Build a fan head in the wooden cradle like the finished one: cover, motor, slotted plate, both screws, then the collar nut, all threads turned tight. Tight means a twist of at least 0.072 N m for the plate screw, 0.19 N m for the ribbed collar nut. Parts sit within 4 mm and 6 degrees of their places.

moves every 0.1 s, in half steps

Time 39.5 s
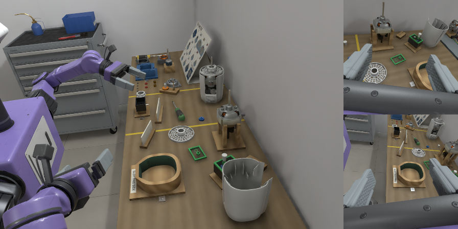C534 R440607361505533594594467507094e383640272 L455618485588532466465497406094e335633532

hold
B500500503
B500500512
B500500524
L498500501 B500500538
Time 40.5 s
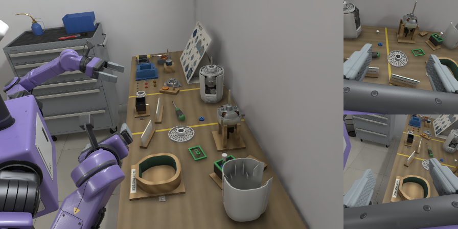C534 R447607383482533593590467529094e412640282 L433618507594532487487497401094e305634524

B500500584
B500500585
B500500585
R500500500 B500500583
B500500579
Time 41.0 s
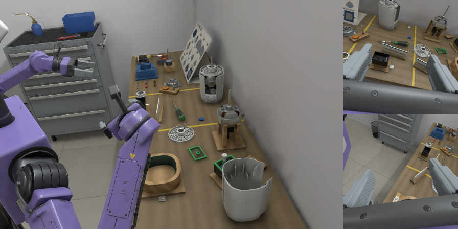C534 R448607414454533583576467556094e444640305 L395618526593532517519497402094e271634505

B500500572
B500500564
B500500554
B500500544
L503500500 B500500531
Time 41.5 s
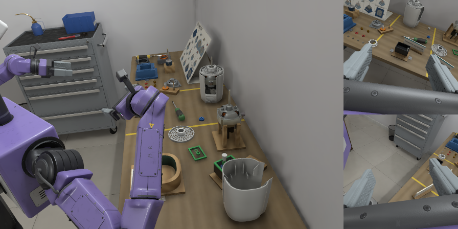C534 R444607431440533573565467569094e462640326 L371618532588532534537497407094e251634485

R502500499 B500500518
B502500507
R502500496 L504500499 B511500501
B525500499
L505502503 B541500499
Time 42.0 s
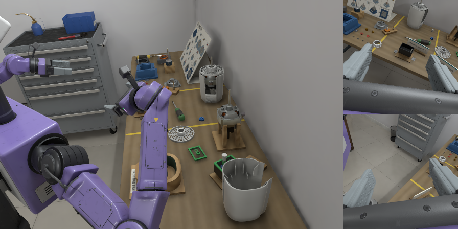C534 R446606437438533571562466570094e467640333 L371618536587532537540498408094e251633486

B554500500
B562500500
B565500500
B564500500
R499498498 B559500500
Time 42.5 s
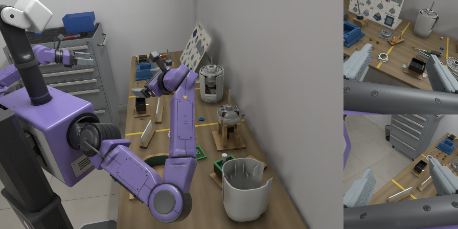C534 R463607460438533571563467571094e484640356 L388618559587533537540497408094e269633509

B550500500
B536500499
B521500500
B507500498
B500500491
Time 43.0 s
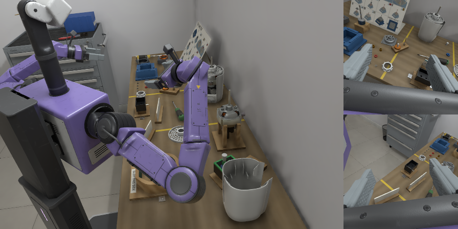C534 R473607473438533571563467571094e494640369 L398618572587533537540497408094e279633522

B498500481
B500500469
R504502502 B500500460
L504500502 B500500450
R500500497 B500500442
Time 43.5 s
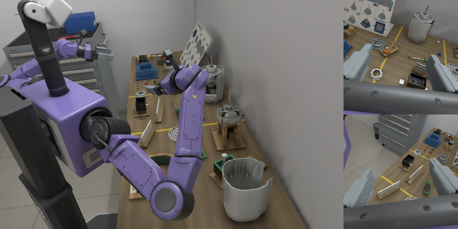C534 R476607461447533578571467562094e485640357 L414618569591533525528497404094e288633532

L500498497 B500500433
B500500427
B500500421
R500500497 L502500499 B500500417
B500500413
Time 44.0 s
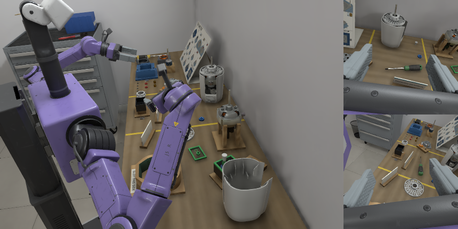C534 R478607438467533588584467544094e461640334 L443618558595532504505497400094e314633553

B500500412
B500500411
B500500412
L500500500 B500500413
B500500416
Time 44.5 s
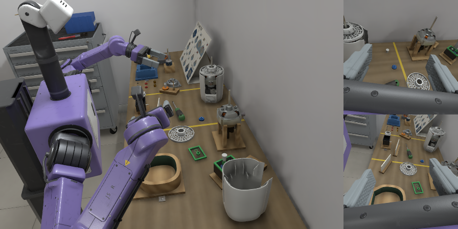C534 R472607407497533594593467514094e425640315 L479618531590532473472497404094e351633569

B500500421
B500500427
L498500501 B500500434
R500500503 B500500441
B500500450
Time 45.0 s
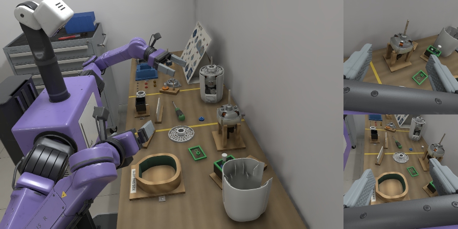C534 R462607387520533592594467492094e394640308 L497618506582532452450497413094e384633572

B500500460
R501500502 L498500501 B500500470
B500500481
L498500504 B500500491
R501500502
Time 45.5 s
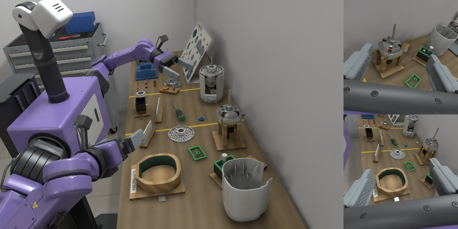C534 R458607381527533591593467485094e381640308 L502618497578532446444497417094e396633572

hold
hold
hold
R518500490497512503500
R538500479494526505494
R569500464489546509500
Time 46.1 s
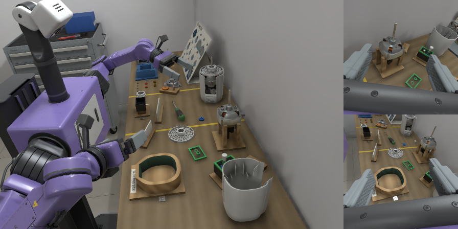C534 R460607380531535589593468481088e381640307 L502618498578532446444497417094e396633572

R592498455487562513495
R614494456486576517500
R626490461487586521495
R630490476488590523500
R630492488492592525496
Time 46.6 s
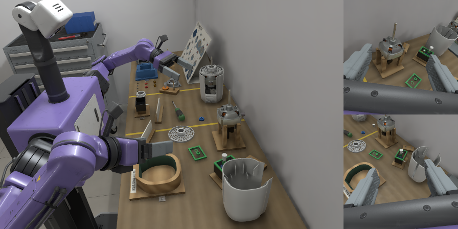C534 R479606372560547565579474445078e388628305 L502618497578532446444497417094e396633572

R626502502496592524500
R620510507499592524495
R614524510501592523500
R609534509503592523497
R601548510506592523500
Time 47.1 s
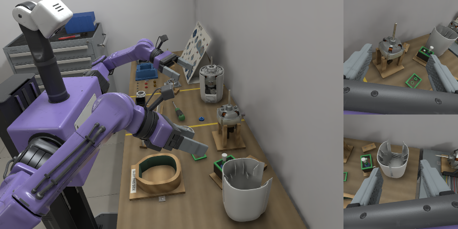C534 R504608373577561518535483408066e408603309 L502618498578532446444497417094e396633572

R592558507511592522500
R583570504513592523500
R575578500517592520500
R566584498518590519500
R554586497520586515500
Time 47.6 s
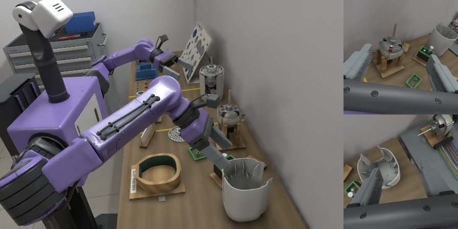C534 R523623374561575475469493405066e431587327 L502618498578532446444497417094e396633572

R540580495519578510500e581506570
R526572494516566507500
R515560496512548505500
R506548495508530504500
R502530499
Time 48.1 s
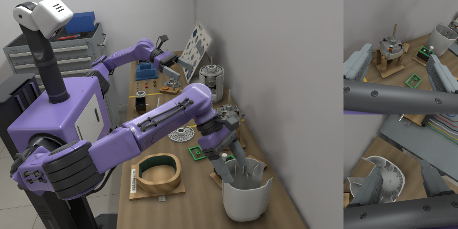C534 R529637373542582460432500427066e444589338 L502618498578532446444497417094e396634572

hold
hold
R500502500
hold
hold
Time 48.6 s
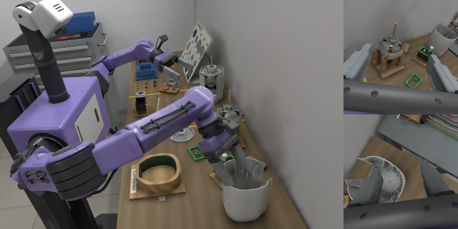C534 R529639373541582460430500428066e445590338 L502618498578532446444497417094e396634572

hold
R499526506500500500485
R500552510500502500467
R501580514
R502590512500502500496
R501580507
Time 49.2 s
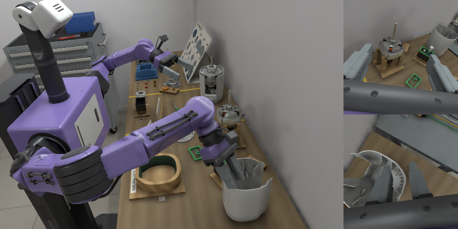C534 R529647374540582460430500429030e448593338 L502618498578532446444497417094e396634572

R498564504
R498536501
R500518500
hold
hold
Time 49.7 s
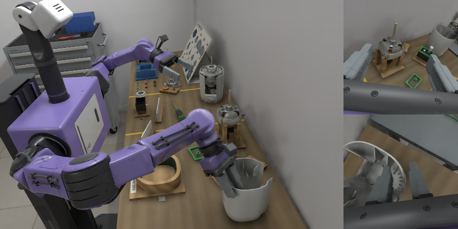C534 R529658375540582460429500429030e449597338 L502618498578532446444497417094e396634572

hold
R500498500500500500470
hold
hold
hold
hold
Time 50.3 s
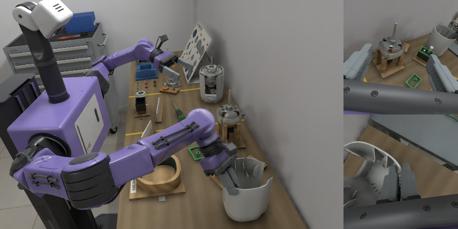C534 R529657375541582460430500429009e449597338 L502618498578532446444497417094e396634572

hold
R500468500
R499432498500498500500
R494384499500492500500
R486354501502482499500
R471338503502466499500
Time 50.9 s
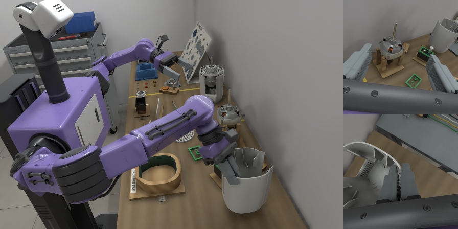C534 R529643375542582461432500426009e446591338 L502618498578532446444497417094e396634572

R452340508500450500500
R427366524500434500500
R406400546499420498500
R405452576500410497500
R415492598502406499500
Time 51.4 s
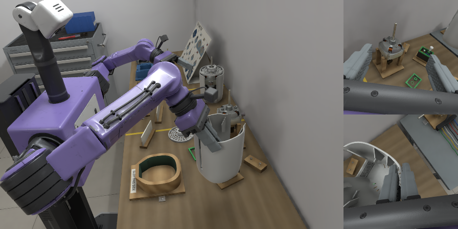C534 R515617381555582484472500404009e430586327 L502618498578532446444497417094e396634572

R438524611500404500500
R455536615501404502500
R467538610501402502500
R471536607501402502500
R473532600503402500500
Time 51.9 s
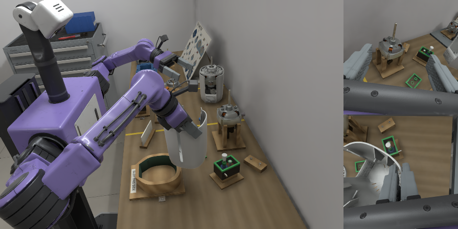C534 R505622401554582518532500405009e430593322 L502618498578532446444497417094e396634572

R474530597503402500500
R474528591503402500500
R473526587501402502500
R469524582501404502500
R465522578501404502500
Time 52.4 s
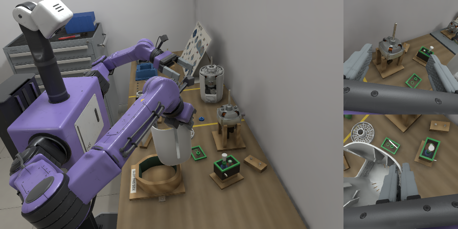C534 R500628420530583548585500447009e438598325 L502618498578532446444497417094e396634572

R460520571503404500500
R454518564503402500500
R449516555503402500500
R444514546500404500500
R441514536500406500500
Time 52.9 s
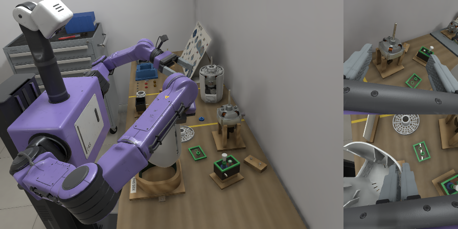C534 R491632433492582556599501512009e449601335 L502618498578533446444497417094e396634572

R438514525500408500500
R443514513501416502500
R451516504500430500500
R469526500500454500500
R483534498500474500500
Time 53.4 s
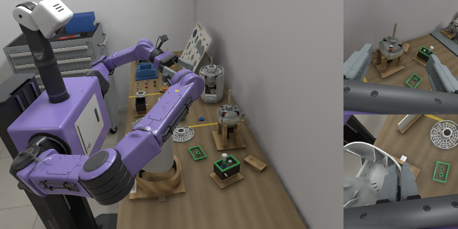C534 R479635437461582541574501568009e455602345 L502618498578532446444497417094e396634572

R493530498
hold
hold
hold
hold
R502512509498500501500
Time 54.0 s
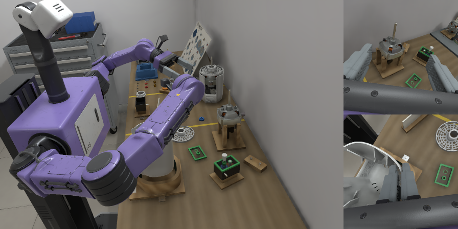C534 R478639437459582539570501571009e456603345 L502618498578532446444497417094e396634572

R504528515497500503500
R504542517
R503548513
R502550506
R500552500
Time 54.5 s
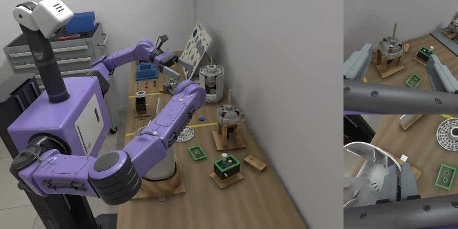C534 R479646440458582538570503571009e458606347 L502618498578532446444497417094e396634572

R499548498
R499542498498502501500
R500528500
hold
hold
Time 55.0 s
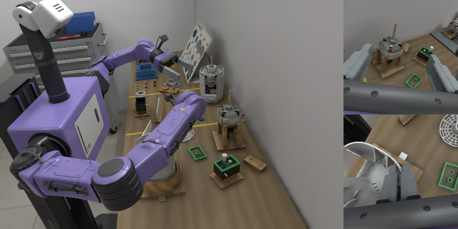C534 R479654439458582538571504570009e459610346 L502618498578532446444497417094e396634572

hold
hold
R500500500500500500521
hold
hold
hold
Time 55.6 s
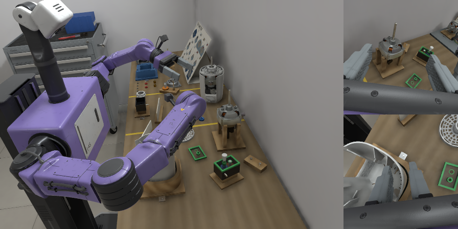C534 R479654439458582538571504570030e459610346 L502618498578532446444497417094e396634572

R500484500 L504498499499496506500
R500456500 L516496497500488513500
R508434488500512500500 L535494495499474527500
R523426465502538499500 L553490492499460540500
R540432439502564499500 L569492487499446550500
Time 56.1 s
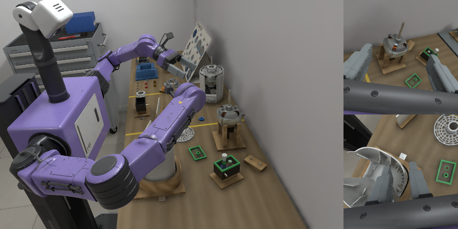C534 R481645437463582542578503563030e457606345 L507618497579544457457489410094e405628573

R552436418502582499500 L580498478500434554500
R557436406502588499500 L583508468500426554500
R559434402502592499500 L583516463499420550500
R558432400502592499500 L582524458501416546500
R557430399500592497500 L581528454505412540500
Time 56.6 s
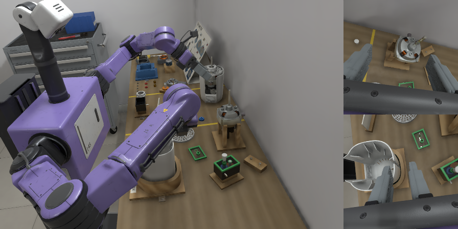C534 R492632418496582557600502505030e442604326 L524620491569572496513482402094e439608562

R557432399500590497500 L580528447508412535500
R555434400500586497500 L581524444511412530500
R549442408500578497500 L576518445512420524500
R540450423502566499500 L570510450514428517500
R531462441500552500500 L555510460512444511500
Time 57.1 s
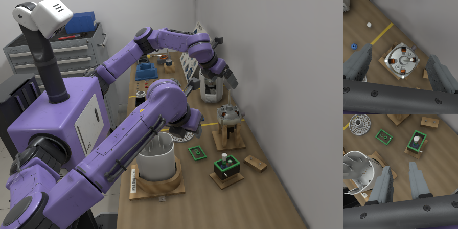C534 R503619399528582550587501451030e430601318 L540624480544582535566497425094e463592529

R523472458500536500500 L538516474509462505500
R514484473499522498500 L521520488504480502500
R505492488499512498500
hold
R500498500 L500502500500500500500
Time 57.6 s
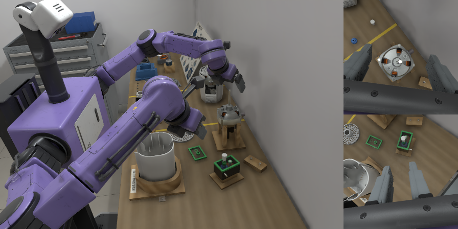C534 R505617395535582546579500439030e427600317 L544627477538582543575500434094e467591516

L500500500
hold
L500504500500500500486
L500520500
L500542500500500500475
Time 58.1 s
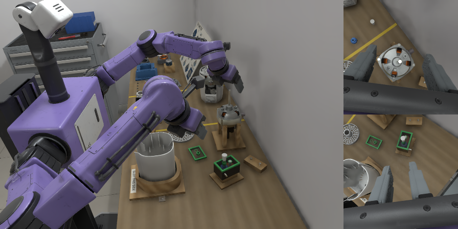C534 R505616395535582546579500439030e427600317 L544629477538582543575500434066e468591516

L500568500
L502584499500500500484
L502588499
L500582500
L500566500
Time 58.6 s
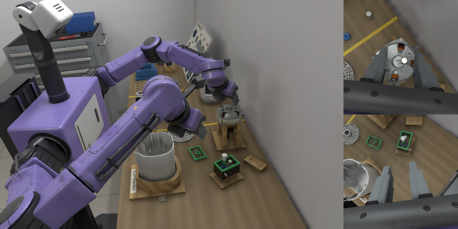C534 R505617395535582546579500439030e427600317 L544645477538582543575500434045e470598519

L500548500
L500528500
hold
hold
hold
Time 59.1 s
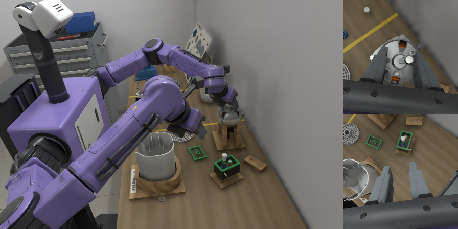C534 R505617395535582546579500439030e427600317 L544650477538582543575500434045e471601519

L500498500500500500460
L500498500500500500460
L500498500500500500476
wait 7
L500470500
L500442500
